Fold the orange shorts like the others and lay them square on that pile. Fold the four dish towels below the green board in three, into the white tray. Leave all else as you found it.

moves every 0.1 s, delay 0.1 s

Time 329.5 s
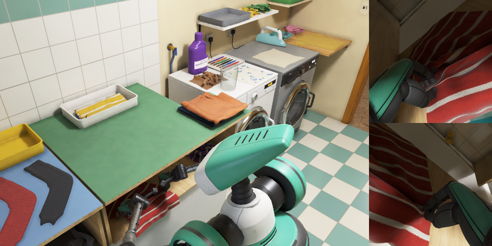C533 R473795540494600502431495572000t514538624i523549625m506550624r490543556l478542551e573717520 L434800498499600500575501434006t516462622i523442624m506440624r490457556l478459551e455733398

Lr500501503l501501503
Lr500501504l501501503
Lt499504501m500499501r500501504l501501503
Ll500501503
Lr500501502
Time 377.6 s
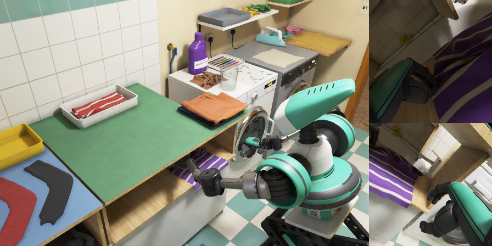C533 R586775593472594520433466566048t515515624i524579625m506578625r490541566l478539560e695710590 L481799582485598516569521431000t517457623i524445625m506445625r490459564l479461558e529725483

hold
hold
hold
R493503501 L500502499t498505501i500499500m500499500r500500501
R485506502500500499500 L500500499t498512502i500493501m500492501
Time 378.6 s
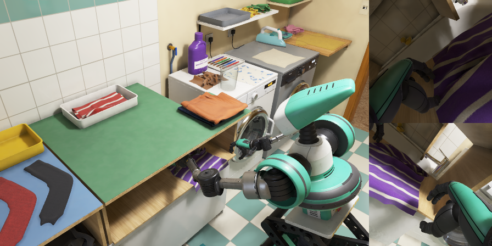C533 R571782596478596519430471565048t515515624i524579625m506578625r490541566l478539560e680718593 L481797581484598515570521431050t515487624i523423625m506422625r490459566l479461559e528724482

R475510508499499497500 L501497499t500506500
R475510509499499497500 L501497499t500498501
R476510510498499497500e475503501 L502497499499499500500t500494500
R476510512497499497500e474501501 L505497498498498499500
R475509514497498497500e474501500 L508498496498498498500t500497500
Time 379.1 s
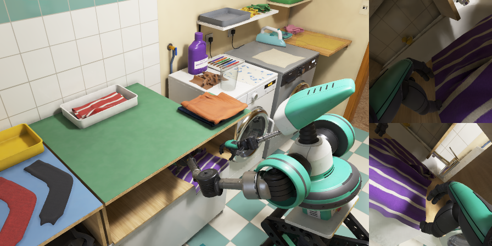C533 R558787601483597515427477565048t515515624i524579625m506578625r490541566l478539560e666721594 L482796581485598513571520432049t515486624i523422625m506422625r490459566l479461559e528724481

R475509514497498496500e474501499 L512499493498498497500
R476509515497498496500e473500498 L515499492498498497500
R477509515496498496500 L516499491498498498500
R478509515496499496500 L518499491498498498500
R479508514496499496500 L519500491497498496500
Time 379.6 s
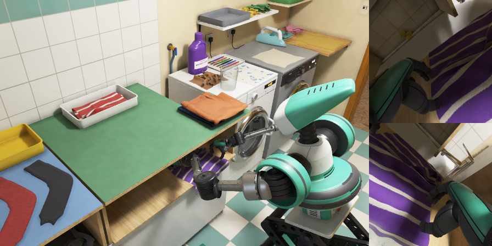C533 R545793609491599508424488563048t515515624i524579625m506578625r490541566l478539560e651721592 L490795576488599509574515435048t515485624i523422625m506422625r490459566l479461559e525724476

R481507513496499496500 L520501491495498495500
R484506512497499496500 L520503490495497494500e497498497
R487505510497499496500 L520504490495497494500
R491504508497500497500 L517504492496498496500
R493502506498500498500 L513502494497499497500
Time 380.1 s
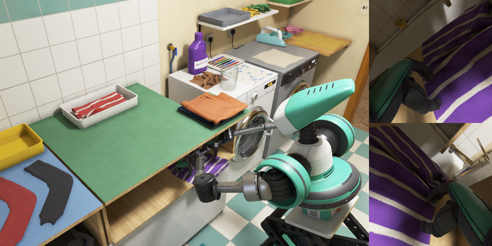C533 R537796615499600501422498563048t515515624i524579625m506578625r490541566l478539560e638721589 L501797571497600501578503437048t515485624i523422625m506422625r490459566l479461559e524724473

R497502503 L507501496498499498500
R499500501
hold
L500500500
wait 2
R501500499
hold
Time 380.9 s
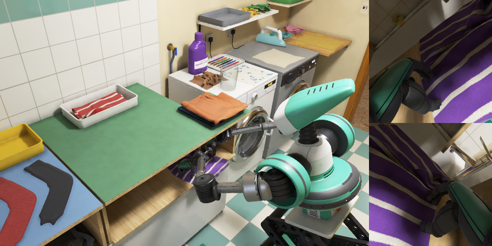C533 R537797616500600500422499562048t515515624i524579625m506578625r490541566l478539560e636721588 L502798570499600499579500438048t515485624i523422625m506422625r490459566l479461559e524724473

hold
R501500500
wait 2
R500499500 L501498499500499500500
R500498500500499500500 L501496499501498500500
R501498499 L502495498501496500500
R502498498500499500500 L504495497500495500500
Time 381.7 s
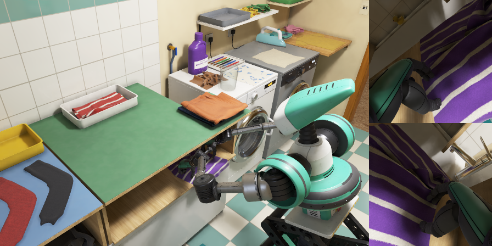C533 R537797616499600500421499562048t515515624i524579625m506578625r490541566l478539560e637721588 L503797570499600500580501440048t515485624i523422625m506422625r490459566l479461559e524724473

R503499498500498499500 L506497496500496500500
R503499498 L506499495501497499500
R504500498 L507501494
R504502498 L507503494500499500500
R503503498 L505505496
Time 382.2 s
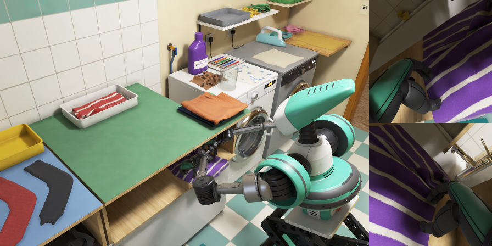C533 R539797615500600500420500560048t515515624i524579625m506578625r490541566l478539560e639721589 L506796567500600501583501445048t515485624i523422625m506422625r490459566l479461559e523725470

R501503499e500498501 L502506498
R500502500 L501504500
L500502500
hold
hold
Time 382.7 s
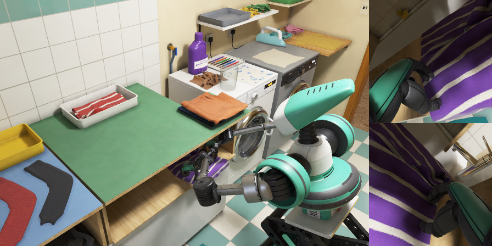C533 R539798614500600500420500560048t515515624i524579625m506578625r490541566l478539560e639720589 L507798567500600501584501445048t515485624i523422625m506422625r490459566l479461559e524726471

hold
R501501500 L500501500
R501503500 L500502500
R500504500 L500503499
R500504499 L500504500
R501504499 L500504500
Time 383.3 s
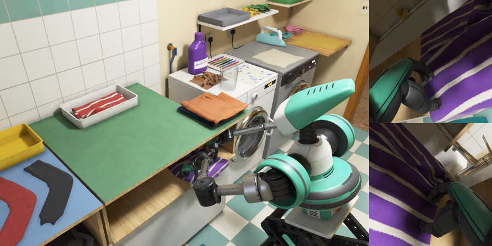C533 R539798614500600501420500560048t515515624i524578625m506578625r490541566l478539560e638721589 L507799566500600501584501445048t515485624i523422625m506422625r490459566l479461559e524726471

L500505500
R501505500
Rt500500501
Rm500501501 Lt500499500
hold
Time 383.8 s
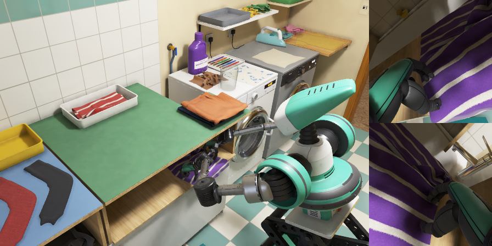C533 R539798614500600501420500560048t515516624i524579625m506578625r490541566l478539560e638721589 L507799567500600501584501445049t515485624i523422625m506422625r490459566l479461559e524726471

hold
Rt500503500i500497501m500497501 Lt500496500i500503500m500503500
R500505500t500509499i500491500m500491500 Lt500491500i500509500m500509500
Rt500512500i500488500m500488500 L500504499t500488500i500512500m500512500
Rt500512500i500487500m500488500 L500504499i500512500m500511500
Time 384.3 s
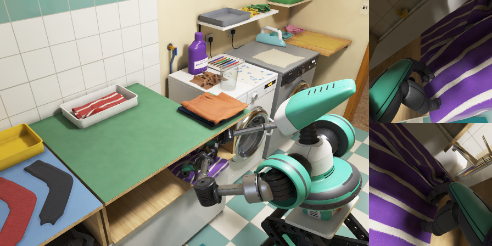C533 R539798614500600501420500560035t515521624i524571625m506571625r490541566l478539560e638721589 L507799567500600501584500445037t514481624i523430625m506429625r490459566l479461559e524726471

R501504500t501505500i500499500m500499500 Lt501489500i500505500m500505500
Rt501509498i499496499m500496499r500500499l501500499 Lt501491500i500504500m500505500
Rt502517495i499492497m500492497r500500497l501500497 Lt501497499m500502499
Rt502521494i499489498m500489497 L499504500t501490497i500507498m500507498r500500498l500500498
Rr500500497 Lt502483495i499511497m499510497r500500497l501500497
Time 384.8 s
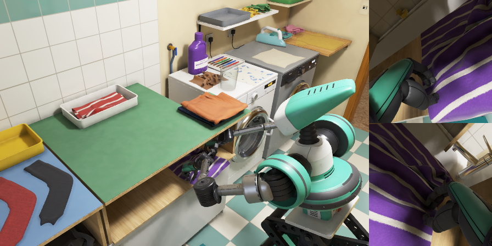C533 R539799614500600500420500560005t516539621i523560623m506560623r490540563l479539557e638721589 L507799567500600501584500445019t515472623i523438625m506437624r490459565l478461559e524726471

Ri499495499m500495499r500500497l501500498 Lt502483495i499510497
R501503500t501506498i499495499m499496499l501501498 Li499507498m500506498r500500497l501499497
Rt501507498m499496499r500500497l501500498 Lt501492498i499505499m500505499r500500497
Rt501506498i500495499r500500497l500500498 Ll500500498
R501504500t500502500i500497500m500498500l500500498 Lt500495499r500500497l500500498
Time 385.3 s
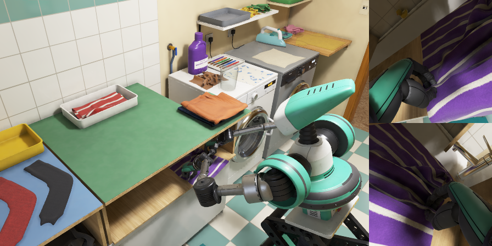C533 R539799614500600500420500560000t516542621i523558624m506557623r490540560l479540554e638721589 L507800567500600501584501445000t517460621i523445624m506446623r491459561l479460555e524726471

Rt500499501i500498500m500499500r500501497l500500498 Lt500498500i500504500m500502500l500500498
Rt500497502i500499501m500500501l500501498 Lt499501501i500503500m500500501r499499497l500499498
Rt500498501 Ll500499498
Rt500498501r499502500
Rr499501501l500500501 Lt499502501i500501500r500499500l500499500
Rr500500503l500500502 Lr500499501l500500502
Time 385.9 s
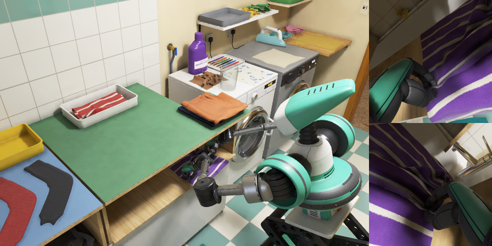C533 R539798614500600501420499560003t516538623i523556625m506557624r490542557l479541552e638721589 L507799567499600501584501445001t516462622i523446624m506445624r490459557l478459552e524726471

R501504499t500505499i500497499m500497499 Lt500495499i500504499m500503499r500500502
Rt501512496i499494498m500493498r500500501 Lt501488496i499508498m500506498r500500501
Rt501515494i499493497m500492497r500501498l500500499 Lt501486495i498509497m500507497r500499499l500500499
R501503500i499493497l500501498 Lt501486495m500507497r500499498
Rr500501497 Lt501485494i498509496r500499498l500499498
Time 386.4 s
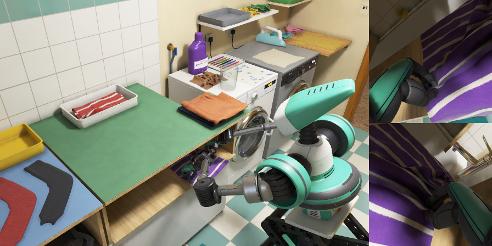C533 R539799614500600500420500560000t516540622i523555624m506555624r490542557l478541552e638721589 L507799567500600501584501445000t516462623i523447625m507448623r490457557l478459552e524726471

R501503500l500501498 Lm499506497r500499498
hold
Ri499492498
hold
Rt501514495m500493497
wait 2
R506498496500500503500t501515494i498492497m499493497 L504494496503502501500
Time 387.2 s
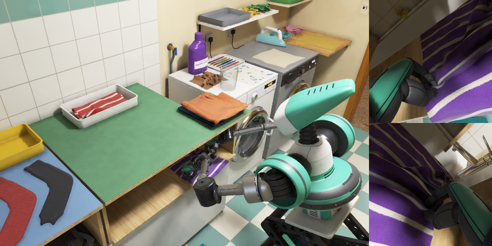C533 R539798614500600500420500560000t516540623i523555625m507554624r490543556l478542551e638721589 L507799567499600501584501445000t517461623i524447625m506448623r490457556l478458551e524726471

R512491491500501507500 L508487493506503502500
R518486486502502508500m499493497 L512482489507504504500t501486495
R522484482503502508500 L516481485506504505500
R524487479504502507500t502515494 L519485482505504505500
R525489477504503506500 L520488482504504504500i498510497m500506498e495496479
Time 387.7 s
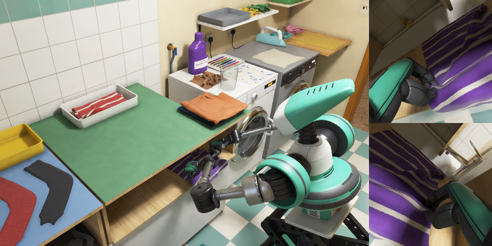C533 R547792608487599504423488562000t515540623i523555625m506554624r490543556l478542551e656722593 L513792561493599511580512441000t516460622i524447625m506449623r490457556l478458551e520726458

R525489477504503505500 L519488482503503504500e496495481
R525488477504502504500 L519487481503503504500e497496481
R525487477503502503500 L520486481503504504500t501485494i497510496m500507497
R525486477502502502500e521495501 L520486481502504503500t501484494
R524485477502502502500 L520486481502503502500
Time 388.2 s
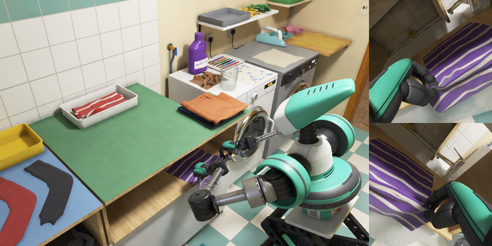C533 R560785595479597512427477565000t515540623i523555625m506554624r490543556l478542551e671721593 L523784552487597518574522436000t517461623i524448625m507450624r490457556l478458551e519723448

R524484477502502501500 L520485481502503502500
R523483478501503501500 L519483482502504503500i497510496
R520481481501503501500 L517482484502504502500
R516479484 L514481486501503501500e497490490
R513477487500501499500 L510478489499502500500t501483494e496488493
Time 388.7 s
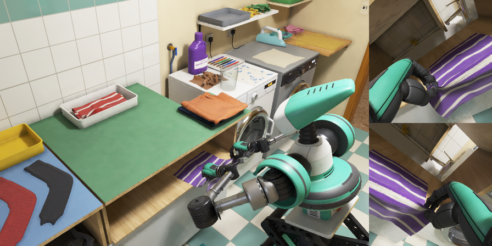C533 R572776584477596516431472567000t515540623i523555625m506554624r490543556l478542551e680719593 L533775542484596523569528433000t517461623i524448625m507450624r490457556l478458551e518720439

R511473490498501498500 L509473492498501498500e497488496
R509469491497500497500 L508470493497500497500i497511496m498507496
R508466492496500496500 L507467494496500497500m498508496
R506465494496500496500e500484505 L505465495496500497500
R504465496497500497500e498483505 L503464497496500497500
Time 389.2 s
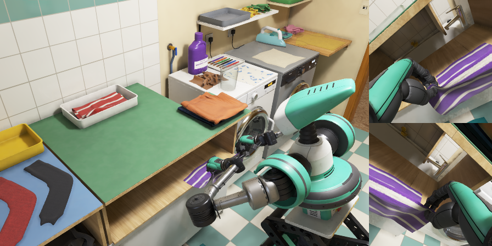C533 R578759579481598512431478569000t515540623i523555625m506554624r490543556l478542551e682711595 L538759538488597519569522431000t516461624i524448626m505450624r490457556l478458551e516714438

R502465498497500497500 L501465498497500497500t501482493m500508496
R500465499 L501465500498500498500
R500465500498500499500 L500466500e496484506
R500465500 L500466500499500499500
R500464501499500499500 L500465500499500499500
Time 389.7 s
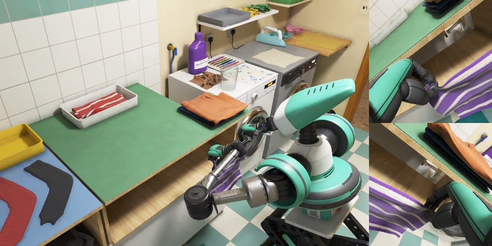C533 R579740578485599508430484570000t515540623i523555625m506554624r490543556l478542551e681704596 L538740537491598515570517430000t516461624i524448626m506450625r490457556l478458551e513705441

R499465500 L500465501
R499465500 L500465501499500499500
R500465500e493486503 L500466500
R500465500e493485503 L500466500500500501500
R500465500500500501500 L500466500
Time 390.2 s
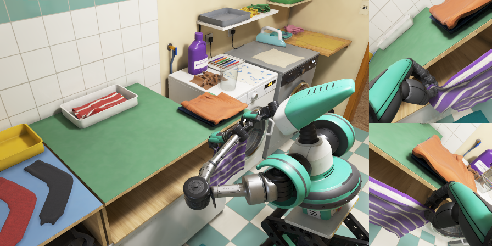C533 R579721578486599507430485570000t515540623i523555625m506554624r490543556l478542551e677697598 L539721537493599514570515430000t516461624i524448626m506450625r490457556l478458551e512699446

R499465501501500501500 L499466500501500501500e499483506
R499465501501500501500 L499466501501500501500
R499466501501500501500 L499466501501500501500
R499469501501500501500 L499468501501500501500
R499472501501500501500 L499472501501500501500
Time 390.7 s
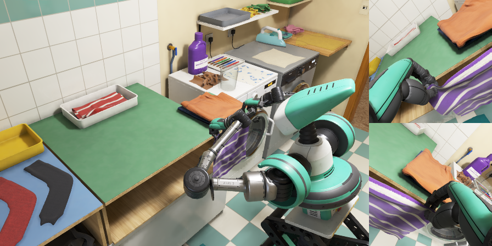C533 R579702579484598509430482569000t515540623i523555625m506554624r490543556l478542551e672691599 L538702538491598516569517430000t516461624i524448626m506450625r490457556l478458551e512691450

R499477501 L499478501501500501500
R499483500501500501500 L499483501501500501500
R500491500 L500491500
R500497500 L500497500
hold
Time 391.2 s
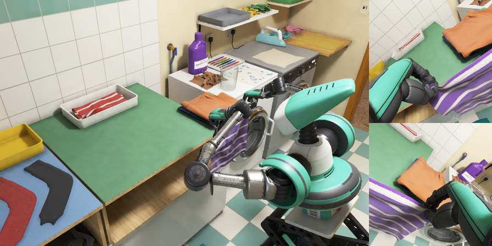C533 R578693579483598510430480569000t515540623i523555625m506554624r490543556l478542551e669688599 L538693538490598517569519430000t516461624i524448626m506450625r490457556l478458551e512688452

hold
hold
hold
hold
hold
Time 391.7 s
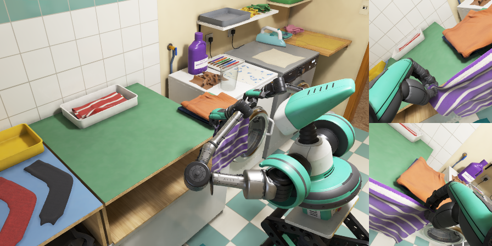C533 R578693579483598510430480569000t515540623i523555625m506554624r490543556l478542551e669689599 L538693538490598517569519430000t516461624i524448626m506450625r490457556l478458551e512688452

hold
hold
hold
R500498500 L500498500
R500490500 L500489500501500501500
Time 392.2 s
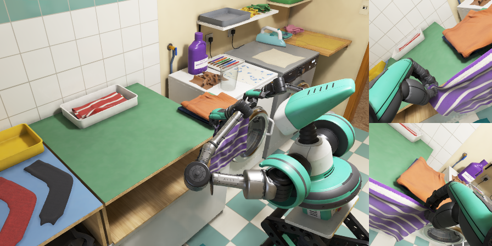C533 R578693579483598510430480569000t515540623i523555625m506554624r490543556l478542551e669688599 L538693538490598517569519430000t516461624i524448626m506450625r490457556l478458551e512688452

R501479499501500501500e498489500 L500479499
R501470499502500502500 L500471499502500502500e502482502
R500464500502500503500 L500465500503500503500e504473499
R499462501502500503500 L499463501503500503500e505473500
R499462502503500503500 L498463501502500503500e505475500
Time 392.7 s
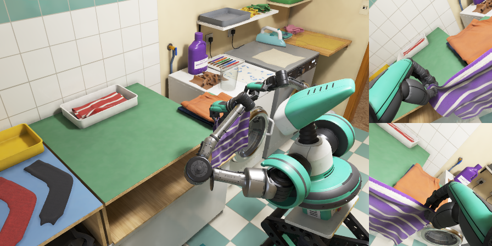C533 R578679579480597513431476569000t515540623i523555625m506554624r490543556l478542551e665681599 L537679539486597521568524431000t516461624i524448626m506450625r490457556l478458551e514677453

R498462502503500503500e495478496 L498463501502499502500e507476501
R498463502502500503500e497476495 L498463502503499503500e506479502
R498462503503500503500e494480494 L497462503504500503500
R496461504504500504500e490484495 L496461504504500504500
R494461507504500504500e491483494 L493461506504500504500
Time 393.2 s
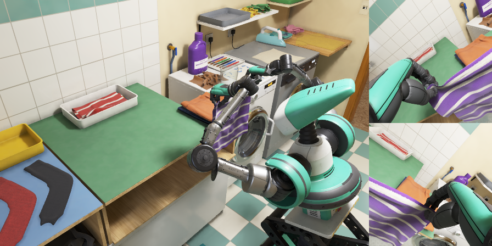C533 R576659581475595518433469567000t515540623i523555625m506554624r490543556l478542551e661670596 L535658540481595526567531433000t516461624i524448626m506450625r490457556l478458551e517666455

R492462509504500504500 L491462509504500504500
R490466511504500504500 L490466510504500504500
R488471512504500504500 L488471512504500504500
R485477516503501504500 L484477515504500504500
R481482519503501504500 L481481519504500503500
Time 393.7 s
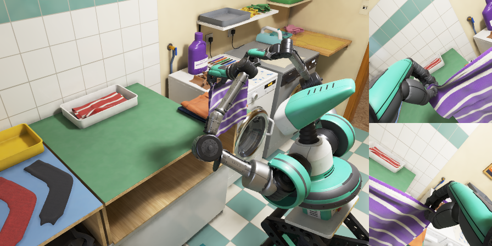C533 R571640587468592525435460565000t515540623i523555625m506554624r490543556l478542551e655663593 L529640546475591532565540435000t516461624i524448626m506450625r490457556l478458551e521660460

R477485523503500503500 L477484523503500503500
R475486526503500503500 L475486526503500503500
R474490527503500503500 L473490527503500503500e505496512
R473493527503500503500 L473493527503500502500
R473496527e487497495 L473495527503500502500
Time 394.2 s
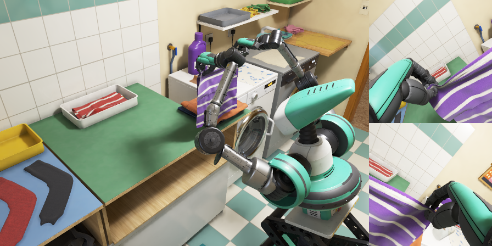C533 R557633601464589529437454563000t515540623i523555625m506554624r490543556l478542551e647661590 L516632560471589536563546437000t516461624i524448626m506450625r490457556l478458551e524658468

R474498526501500502500 L474498526
R474498526501500502500 L474499526
R474500526 L474499527501500501500
R474500526501500501500 L473499527
R474500526 L474500526
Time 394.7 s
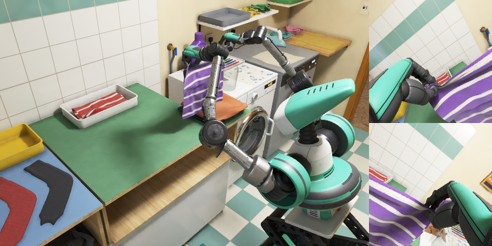C533 R541631617462588530438452562000t515540623i523555625m506554624r490543556l478542551e637659586 L499631576469588537562548438000t516461624i524448626m506450625r490457556l478458551e529657479

R475499524 L476500524501500501500
R478499522501500501500 L478499522
R483500517 L483498518
R487500513 L488499513502500501500
R493499507501501501500 L494499507
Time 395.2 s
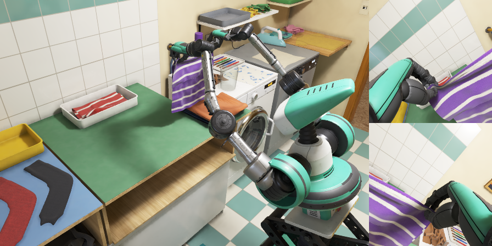C533 R530631627462588530438452562000t515540623i523555625m506554624r490543556l478542551e625656577 L489631586469587538561549438000t516461624i524448626m506450625r490457556l478458551e538655490

hold
R500499499501500501500 L500499500
hold
hold
hold
